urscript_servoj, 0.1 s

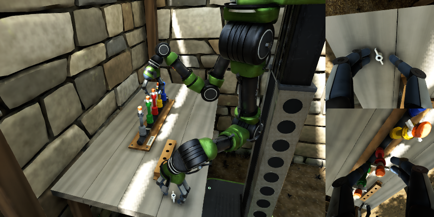R joints -13 14 126 20 -103 159, 499 -90 987, 0 -1 -100, -71 -70 1, 48, tips 0 -33 146, 12 32 147, -12 32 147. L joints 58 -23 131 37 -90 117, 269 398 817, 0 0 -100, 98 -18 0, 43, tips 0 30 146, 12 -29 147, -12 -29 147. Torso joints 591. Base. Camera 133 889 1476, 27 -83 -50, -96 -28 -5
servoj([-0.2248, 0.2359, 2.1926, 0.3451, -1.8021, 2.7745]) # right
rq_move(157) # right
set_thumb([0.000, -0.033, 0.146]) # right
set_index([0.012, 0.032, 0.147]) # right
set_middle([-0.012, 0.032, 0.147]) # right
servoj([1.0142, -0.4080, 2.2855, 0.6410, -1.5765, 2.0503]) # left
rq_move(169) # left
set_thumb([0.000, 0.030, 0.146]) # left
set_index([0.012, -0.029, 0.147]) # left
set_middle([-0.012, -0.029, 0.147]) # left
set_torso([0.591])
set_base([0.000, 0.000, 0.0000])

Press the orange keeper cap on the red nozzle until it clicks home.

servoj([-0.2181, 0.1594, 2.1541, 0.3498, -1.6844, 2.7331]) # right
rq_move(158) # right
rq_move(168) # left
set_thumb([0.000, 0.031, 0.145]) # left
set_base([0.000, 0.000, 0.0001])
